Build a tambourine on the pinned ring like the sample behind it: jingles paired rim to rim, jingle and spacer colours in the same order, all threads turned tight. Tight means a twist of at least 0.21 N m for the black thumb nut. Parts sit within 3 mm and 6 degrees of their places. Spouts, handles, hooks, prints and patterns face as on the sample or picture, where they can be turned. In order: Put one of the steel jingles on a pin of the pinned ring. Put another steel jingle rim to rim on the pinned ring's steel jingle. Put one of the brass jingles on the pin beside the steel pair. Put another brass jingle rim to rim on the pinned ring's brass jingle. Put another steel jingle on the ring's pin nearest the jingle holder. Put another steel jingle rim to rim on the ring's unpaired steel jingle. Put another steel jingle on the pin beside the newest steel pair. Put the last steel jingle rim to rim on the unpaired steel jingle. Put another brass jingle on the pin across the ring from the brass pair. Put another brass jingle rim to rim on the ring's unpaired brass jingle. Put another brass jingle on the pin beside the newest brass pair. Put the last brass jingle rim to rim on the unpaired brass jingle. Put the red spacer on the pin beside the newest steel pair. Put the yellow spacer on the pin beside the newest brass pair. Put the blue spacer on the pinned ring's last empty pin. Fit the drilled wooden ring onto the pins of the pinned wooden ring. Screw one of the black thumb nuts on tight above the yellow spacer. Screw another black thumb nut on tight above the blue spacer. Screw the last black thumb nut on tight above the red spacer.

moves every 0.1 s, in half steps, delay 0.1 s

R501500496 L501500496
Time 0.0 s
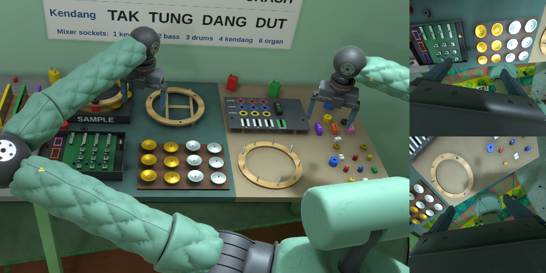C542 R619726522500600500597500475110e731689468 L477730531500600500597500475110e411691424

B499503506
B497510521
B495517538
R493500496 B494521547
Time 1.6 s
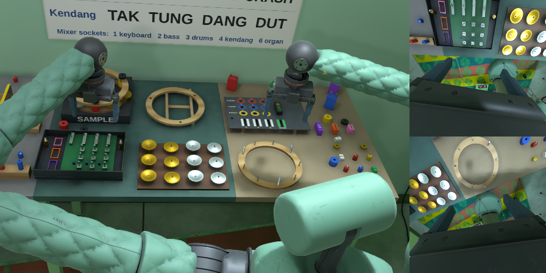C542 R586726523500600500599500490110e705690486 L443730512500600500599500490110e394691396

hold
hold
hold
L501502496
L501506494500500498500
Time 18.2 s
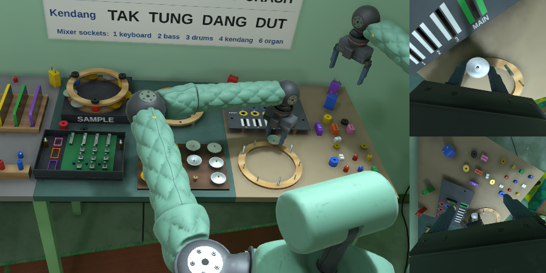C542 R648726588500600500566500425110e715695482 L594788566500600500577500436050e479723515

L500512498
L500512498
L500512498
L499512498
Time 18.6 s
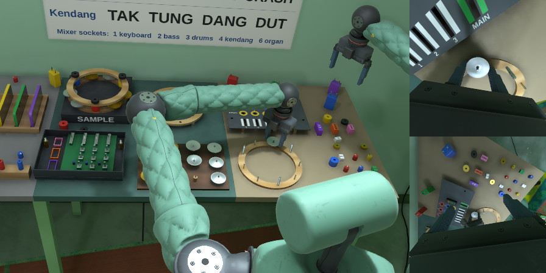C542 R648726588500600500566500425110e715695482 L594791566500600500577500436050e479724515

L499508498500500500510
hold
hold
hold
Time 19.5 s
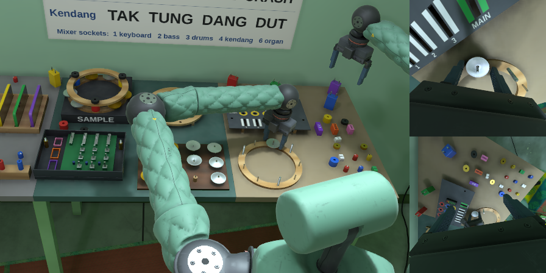C542 R648726588500600500566500425110e715695482 L594791565499600500577500436060e479724515

L484436482e489472493
L465446465500502498500e463474483
L447470447500504498500
L427488434500504500500
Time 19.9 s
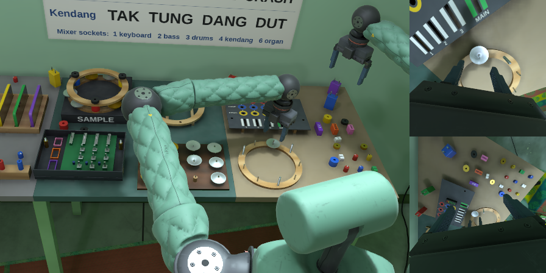C542 R648726588500600500566500425110e715695482 L591779562500600500576500435060e475718512

L423496427
L416502421500504500500
L418502419e415504452
L416502419498504501500e416500448
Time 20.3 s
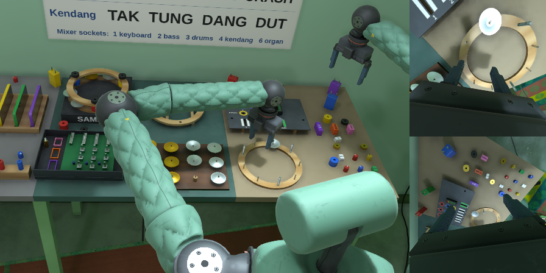C542 R648726588500600500566500425110e715695482 L575778548500600501574500433060e456718504

L416500419498504501500
L418502419498504501500
L418502419500504500500
L421502422500504500500
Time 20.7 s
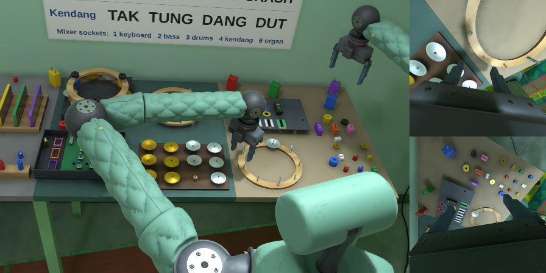C542 R648726588500600500566500425110e715696483 L558778531500600501572500431060e438719492

L430504430498504500500e438508440
L449516447e458510458
L467528466500502502500e471512473
R502504499 L484534482
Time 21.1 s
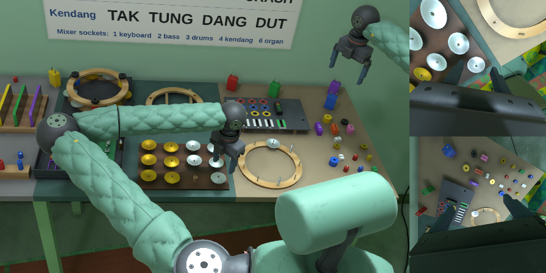C542 R648725588500600500566500425110e715695483 L544779517501600500571500429060e423721478

L495528495
L500518498
L502510499
hold
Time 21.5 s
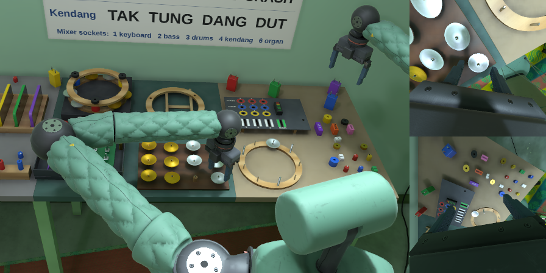C542 R648726588500600500566500425110e714696483 L541785515500600500570500429060e421723476

hold
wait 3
L505500497
hold
hold
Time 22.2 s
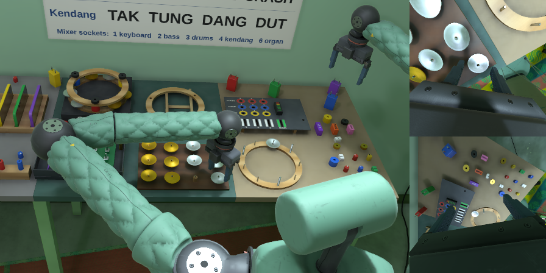C542 R648726588500600500566500425110e714696483 L541785515500600500570500429060e422723477

hold
L500512498
L500522498
L500526498
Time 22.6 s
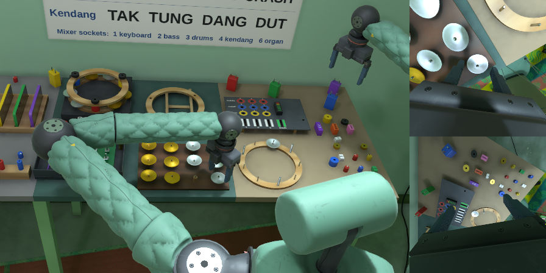C542 R648726588500600500566500425110e714696483 L542786515500600500570500429060e422724477

L500522498
hold
L500504498
hold
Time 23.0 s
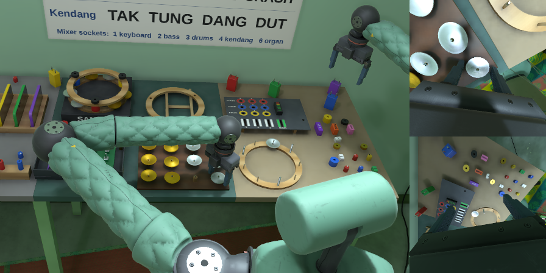C542 R648726588500600500566500425110e714696483 L542790515500600500570500429060e422726477

L502502499500500500484
hold
L500500498
L500500498
L500492498
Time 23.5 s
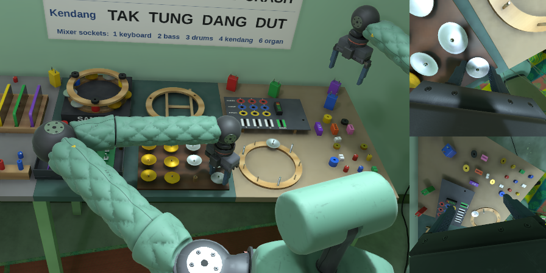C542 R648726588500600500566500425110e714696483 L542790515500600500570500429050e422726477

L502476499500500500492
L505458503
L514446509e519474517
L531450526500502500500e536470533
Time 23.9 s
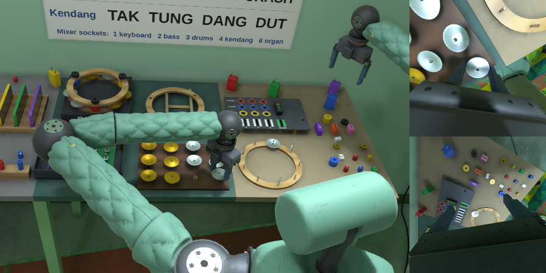C542 R648726588500600500566500425110e714696483 L542784516500600500570500429050e422724477

L553468547
L570488563500504500500
L578496571
L581500574502504500500e588494572
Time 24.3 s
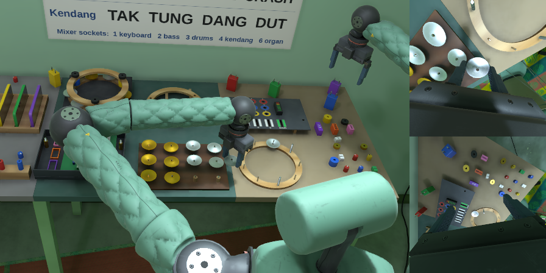C542 R648726588500600500566500425110e714696483 L553778527500600499569500427050e432719486

L583500575502504500500e589494568
L581500574502504500500e588496561
L581500574500504498500e591502558
L581502574500504498500e592504554
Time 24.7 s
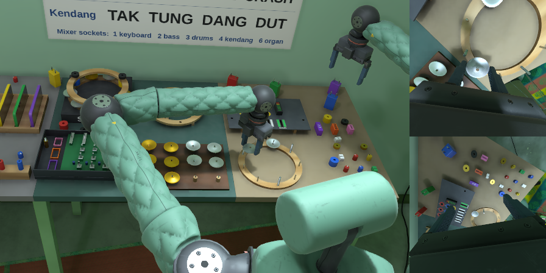C542 R648726588500600500566500425110e714695483 L571778543500600500567500426050e450718500

L579502574502504500500
L577502573502504500500
L573506568
L557518554502502499500
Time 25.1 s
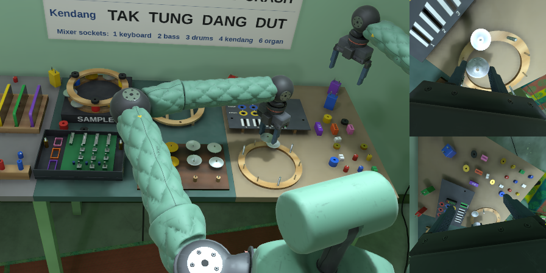C542 R648726588500600500566500425110e715695483 L587778558500600499565499424050e468718510

L539536536e554522523
L517544516e532520514
L505538505
L500522500
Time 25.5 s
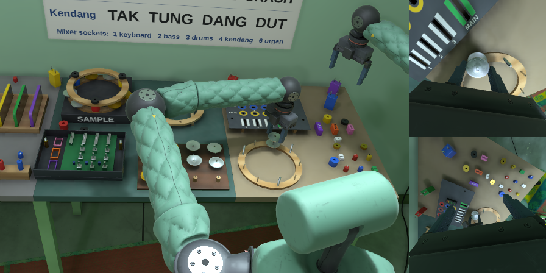C542 R648726588500600500566500425110e715695482 L595785565500600500564500423050e479721514

L499512498
L499506498
hold
hold
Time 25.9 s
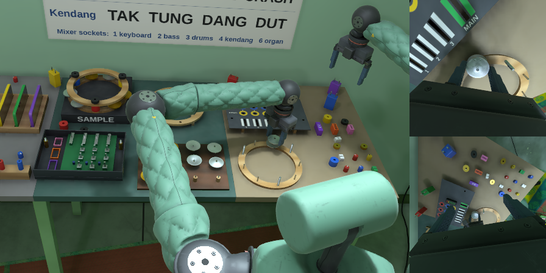C542 R648726588500600500566500425110e715695482 L595787566500600500564500423050e479723515

hold
hold
hold
L497502497
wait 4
L500502498
L500506498
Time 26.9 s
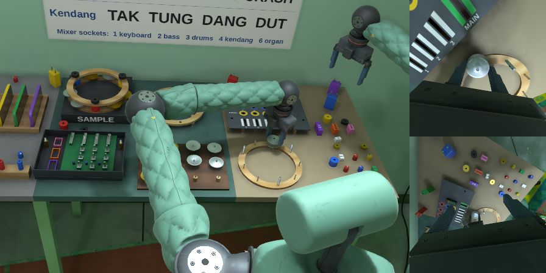C542 R648726588500600500566500425110e715695482 L594788565500600500564500423050e479723514

L500510498
L498510500
L498510500
L499510498
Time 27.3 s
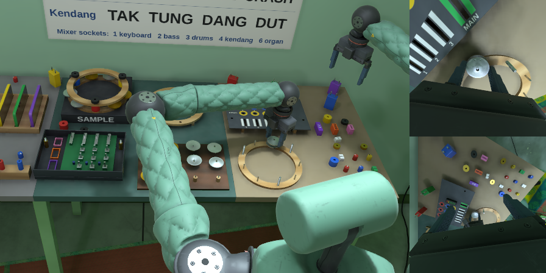C542 R648726588500600500566500425110e715695482 L594789566500600500564500423050e479724515

L501510496
L500508498500502500510
hold
hold
